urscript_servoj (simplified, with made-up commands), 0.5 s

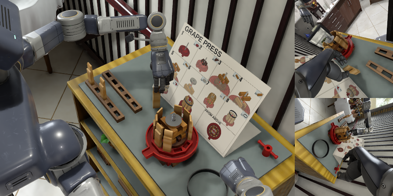R joints 87 84 -72 72 124 -86 -115, 466 -459 237, 57 1 -82, -3 100 0, 29, tips 15 16 125, 15 77 125, 6 43 74, -10 41 66, -21 39 60. L joints 16 82 -78 48 113 -88 -83, 547 36 139, 0 0 -100, 42 91 0, 25, tips 15 -27 125, 24 -67 125, 6 -68 125, -10 -40 66, -21 -39 60. Torso joints 601. Base. Camera -27 -725 1143, 38 55 -75, 82 -57 0
right: servoj([1.5136, 1.4661, -1.2496, 1.2630, 2.1647, -1.5084, -2.0143])
right: rq_move(179)
right: set_thumb([0.015, 0.016, 0.125])
right: set_index([0.015, 0.077, 0.125])
right: set_middle([0.006, 0.043, 0.074])
right: set_ring([-0.010, 0.041, 0.066])
right: set_little([-0.021, 0.039, 0.060])
left: servoj([0.2706, 1.4313, -1.3669, 0.8434, 1.9714, -1.5434, -1.4413])
left: rq_move(188)
left: set_thumb([0.015, -0.027, 0.125])
left: set_index([0.024, -0.067, 0.125])
left: set_middle([0.006, -0.068, 0.125])
left: set_ring([-0.010, -0.040, 0.066])
left: set_little([-0.021, -0.039, 0.060])
set_torso([0.601])
set_base([0.000, 0.000, 0.0000])

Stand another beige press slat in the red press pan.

right: rq_move(178)
right: set_thumb([0.015, 0.017, 0.125])
right: set_index([0.015, 0.076, 0.125])
right: set_middle([0.006, 0.044, 0.074])
right: set_ring([-0.010, 0.041, 0.065])
right: set_little([-0.021, 0.038, 0.060])
left: servoj([0.2788, 1.4087, -1.3699, 0.8519, 1.9562, -1.5208, -1.4373])
left: rq_move(234)
left: set_thumb([0.015, -0.036, 0.125])
left: set_index([0.024, -0.057, 0.125])
left: set_middle([0.006, -0.058, 0.125])
left: set_ring([-0.010, -0.040, 0.065])
set_base([0.000, 0.000, -0.0001])
